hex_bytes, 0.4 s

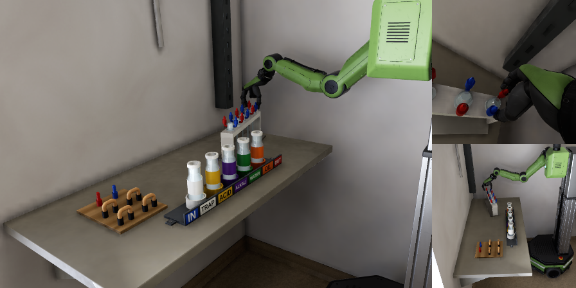R 142 413 1682, -1 100 0, -72 -1 70, 52, tips 15 13 124, 24 80 126, 6 80 125, -10 40 66. Base. Camera 1344, -1 33 94, 100 4 0

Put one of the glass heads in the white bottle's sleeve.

9198188027FF7FC73A755800800800800800800800800800800800800800800800
